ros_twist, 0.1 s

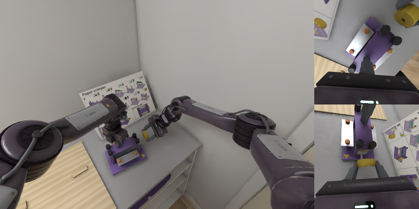R 634 -138 97, 21 60 -77, 91 17 38, 50. L 606 13 111, 0 0 -100, -72 -70 0, 0. Base. Camera 133 -29 735, 73 -25 -64, -32 -95 0

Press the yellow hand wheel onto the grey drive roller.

right_twist: {linear: {x: 0.007, y: 0.002, z: -0.133}, angular: {x: 0.00, y: 0.00, z: 0.00}}
right_gripper: {position: 0.042}
left_twist: {linear: {x: 0.000, y: 0.000, z: 0.000}, angular: {x: 0.00, y: 0.00, z: 0.00}}
left_gripper: {position: 0.000}
cmd_vel: {linear: {x: 0.000, y: 0.000}, angular: {z: 0.00}}
